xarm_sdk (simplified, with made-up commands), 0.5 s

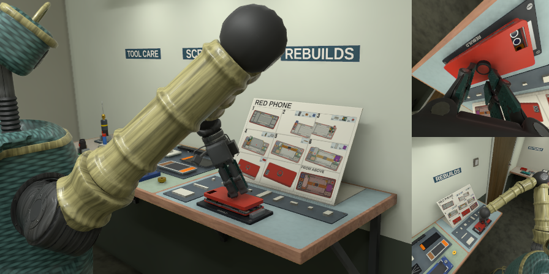R 585 -186 68, 27 -29 -92, 72 70 -1, 29. Camera -221 -1063 494, 61 76 -23, 78 -63 -4
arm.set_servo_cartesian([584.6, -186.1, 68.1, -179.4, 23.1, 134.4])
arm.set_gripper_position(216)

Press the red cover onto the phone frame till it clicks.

arm.set_servo_cartesian([585.0, -186.4, 64.1, -179.6, 22.9, 134.2])
arm.set_gripper_position(168)
